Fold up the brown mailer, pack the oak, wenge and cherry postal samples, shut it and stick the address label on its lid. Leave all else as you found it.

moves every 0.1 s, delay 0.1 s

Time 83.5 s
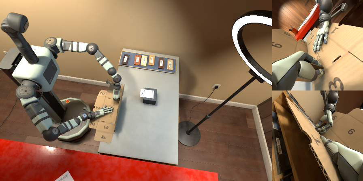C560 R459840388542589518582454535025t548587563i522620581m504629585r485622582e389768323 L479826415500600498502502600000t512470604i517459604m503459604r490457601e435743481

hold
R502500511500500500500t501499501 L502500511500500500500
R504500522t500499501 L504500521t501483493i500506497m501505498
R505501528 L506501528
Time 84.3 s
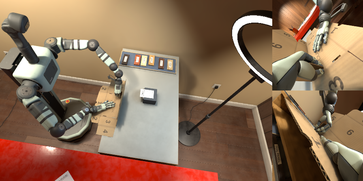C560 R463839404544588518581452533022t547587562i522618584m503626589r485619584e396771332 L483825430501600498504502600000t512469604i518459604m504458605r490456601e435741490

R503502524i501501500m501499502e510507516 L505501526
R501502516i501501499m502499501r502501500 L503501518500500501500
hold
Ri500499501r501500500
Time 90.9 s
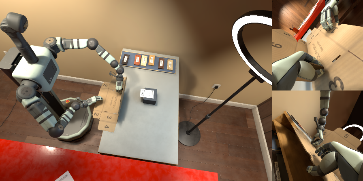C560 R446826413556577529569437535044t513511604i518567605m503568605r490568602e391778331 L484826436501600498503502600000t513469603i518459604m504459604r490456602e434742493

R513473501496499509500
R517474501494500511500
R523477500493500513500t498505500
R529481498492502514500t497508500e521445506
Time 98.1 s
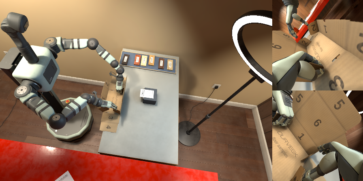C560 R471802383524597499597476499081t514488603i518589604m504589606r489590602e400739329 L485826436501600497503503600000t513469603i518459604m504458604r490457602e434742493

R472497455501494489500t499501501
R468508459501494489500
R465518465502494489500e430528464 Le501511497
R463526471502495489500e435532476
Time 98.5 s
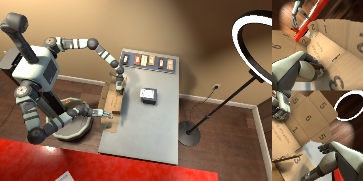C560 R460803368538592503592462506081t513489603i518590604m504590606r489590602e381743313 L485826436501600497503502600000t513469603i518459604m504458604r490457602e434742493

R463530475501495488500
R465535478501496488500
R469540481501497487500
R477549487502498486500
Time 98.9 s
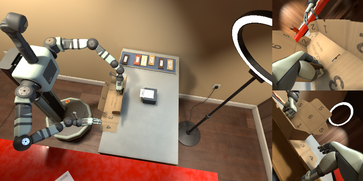C560 R443819356555583508583445511081t513489603i518590604m504590606r489590602e357756306 L485826436502600497503503600000t513469603i518459604m504458604r490457602e435742492

R484553493502499485500
R491536498501500489500
R497514501
hold
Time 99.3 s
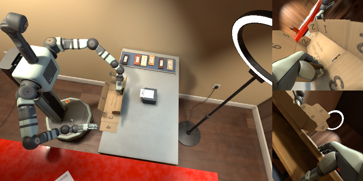C560 R438833354566574509574433511081t513489603i518590604m504590606r489590602e363768311 L485826436501600498503502600000t513469603i518459604m504458604r490457602e434742493

hold
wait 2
R502499501
hold
hold
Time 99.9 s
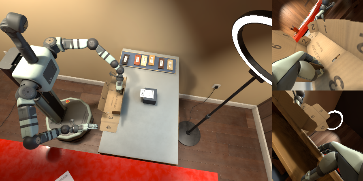C560 R438833354566574509573433511081t513489603i518590604m504590606r489590602e363769311 L485826436501600497503503600000t513469603i518459604m504458604r490457602e435742492

R501500501
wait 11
R503510502500499500500
R505519502500498499500
R510519502
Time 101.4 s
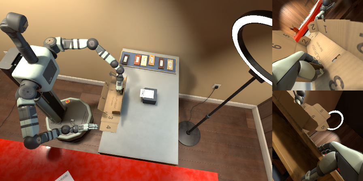C560 R439835355566574510573433511081t513489603i518590604m504590606r489590602e364770312 L485826436502600497503503600000t513469603i518459604m504458604r490457602e435742492

R515511501
R520505501
R521498501
R515484499500500502500e498487493
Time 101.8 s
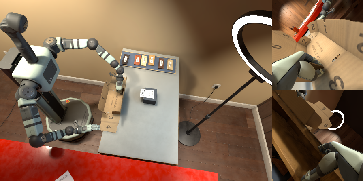C560 R446839355567573511572432512081t513489603i518590604m504590606r489590602e369773315 L485826436501600497503503600000t513469603i518459604m504458604r490457602e435742492

R507469497500500505500
R502456497501500508500
R500451500503500510500m499500499
R500450506504499510500
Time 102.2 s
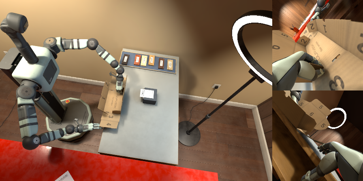C560 R448826354561578511578438511081t513489603i518590604m504589606r489590602e365764310 L485826436501600497502503600000t513469603i518459603m504459604r490457602e434742493

R501453514505499510500
R503458524505499508500m500501500
R504465532504499506500
R505472539503499505500
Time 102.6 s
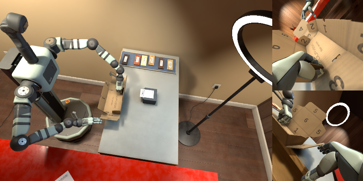C560 R448806363550585518585448507081t513489603i517589604m503590605r489590602e357750306 L485826436501600497503503600000t513469603i518459603m504459604r490457602e435742493

R506479542503500503500e525497505
R507486543502502500500e533504509
R507492540500503499500e539508513
R504496525499503499500
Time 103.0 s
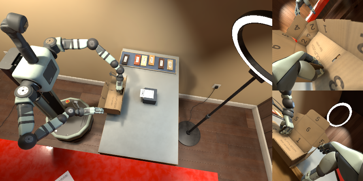C560 R450799380549585520586449504081t513489603i517589604m503590605r489590602e371751309 L485826436501600497503503600000t513469603i518459604m504459604r490457602e435742493

R502499510
Ri501501500
R501500500
hold
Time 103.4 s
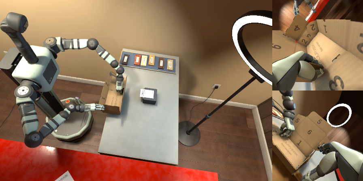C560 R450798382550585518586449503081t513489603i517589604m503590605r489590602e374751310 L485826436502600497503502600000t513469603i518459604m504459604r490457602e435742492

R502501503501498500500 Lt503475489i499511495m500507497r501503499
R501503507505494498500 Lt505466480i498517491m500510495r501504498
R501505510508490496500 Lt505465479i499517490
R501505511508489496500
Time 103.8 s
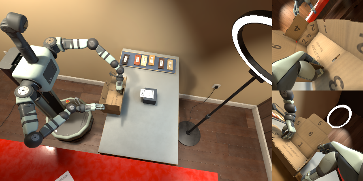C560 R450799385550582528584446506081t513489603i517589604m503590605r489590602e372753310 L485826436501600497503503600000t513469603i517460604m504459604r490457601e435742492

R502507513507490494500i501500500
R503514517505495491500
R507517516503499491500i502500500
R514512510500501497500
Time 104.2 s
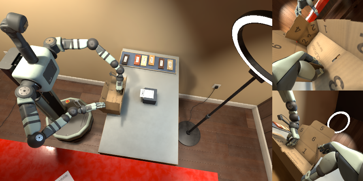C560 R452803390555574538578438509081t513489603i517590604m503590605r489590602e374757312 L485826436501600497503503600000t513469603i518460603m504459604r490458601e435742492

R520505503499501502500
R523501501499500505500
R524501501499500506500
R524501501499500506500
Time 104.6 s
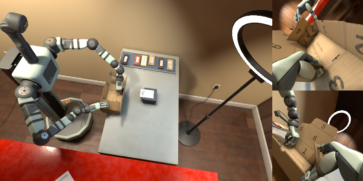C560 R460804391553576537580441509081t513488603i519588604m503590605r489590602e382758315 L485826436502600497503503600000t513469603i518460603m504459604r490458601e435742492

R521502503497501507500t500502501
R514503507494504508500i500501499
R509504511491507509500t500504501e520491512
R506505513489508510500i499502499e523492516
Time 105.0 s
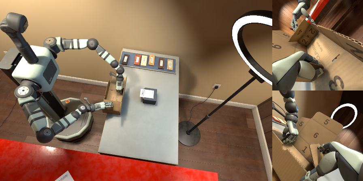C560 R466805392547583531585449508081t513487602i519588605m503590605r489590602e387754318 L485826436501600497503503600000t513469603i518460603m504459604r490458601e435742492

R506506513489508511500t500505502
R506507512489509511500i500504498
R506508512488509511500t501505502 Lt502477490i499510495m500506497r500502499
R507507511488509511500i501505498 Lt500496499i500502499m500501500r500501500
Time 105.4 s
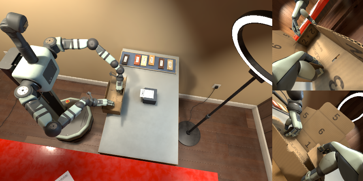C560 R467808397536592513593463504081t512488603i517587605m503590605r489590602e397751326 L485826436501600497503503600000t513469603i517460603m504459604r490458601e435742492

R507508510490508512500t501505501 Lt500501500i500499500m500499500r500499500
R506511509494505515500t501504501
R504514507498502516500i500502499 Lt500501500i500499500m500499500r500499500
R502515502499499515500i500501500m501499501 Lt500502500i500499500m500499500r500498500
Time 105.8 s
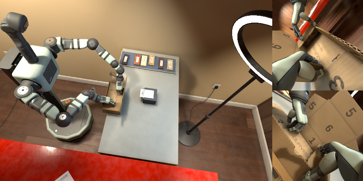C560 R469813401516599500599484499081t512490603i518588604m503591605r489591602e410750342 L485826436501600497503503600000t513470603i517459603m504458604r490456601e435742492

R500517495499494513500t502503501 Lt500505500i501495500m500495500r500496500
R499517487499489510500e492506487 Lt500510502i501487502m500488501r500490500
R498515484500488508500r500497501 Lt500514502i501481502m500483501r500489501
R499510487500492504500t498505501r500496501 Lt499517503i500479503m499482502r500491501
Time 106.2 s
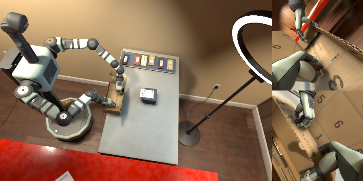C560 R467818398501600500599499512081t516489603i518589604m504590606r490593601e408751340 L485826436501600497503503600004t513469601i518454602m504450603r490447602e435743492

Rt497505501 Lt499520504i500479503m499484502
Rt496504500m500500499r499495501 Lt499522504i500480503m498488503
Rt495504500 Lt499523504i500482503r500499500
Rr498495502 Lt499508503i500492502m500495502r499500500
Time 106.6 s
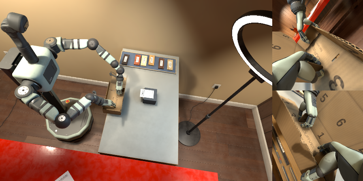C560 R467818397501600500599499515081t515492603i518589604m504589605r491592601e408751339 L485826436501600496503504600018t513471602i517443603m503439604r490443602e434743493

Rt496502500r498495502 Lt500496500i500502501m500501501
Lt501487496i500509499m501504500r500501500
Rr499495501 Lt502480492i500514497m501507499
Rr499495501 Lt502482493i500513498
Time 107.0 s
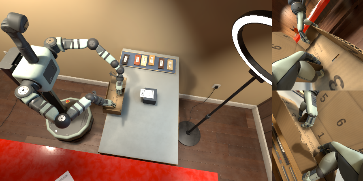C560 R467818397501600500599499515081t513493603i518589604m504590605r490591602e408751338 L485826436501600496503504600018t513470602i518441604m503439604r489443602e434743493

Lt502485494i500511498m500502499
Lt501490496i499507499m500499500
Lt500495499i500504500m500497501
Lt500499500i500502501m500496502
Lt500502501i500501501
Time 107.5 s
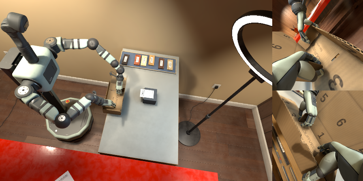C560 R467818397501600500599499515081t513493603i518589604m504590605r490589602e408751338 L485826436501600495503505600014t513469602i518443604m504442604r490444602e434743493

Rr498497501 Lt500503501i500499501m500497501
Lt500504501
Lt500505501i500498501m499496501
hold
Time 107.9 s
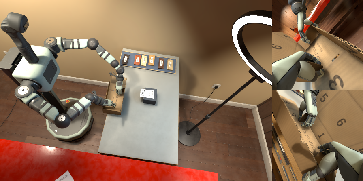C560 R467818397501600500599499515081t513493603i518589604m504590605r489589602e407751338 L485826436501600496503504600015t513470602i518444604m504441604r490444602e434743493

Lt500502501i500499501m500497501
Rr499498501 Lt500500501i500500501m500498501
Lt500499500
hold
Lt500501500
Li500499501
Lt500501501
Rt499502500r499499501
hold
Rr499499500 Lt500502501
Li500498501
Lt500503501
hold
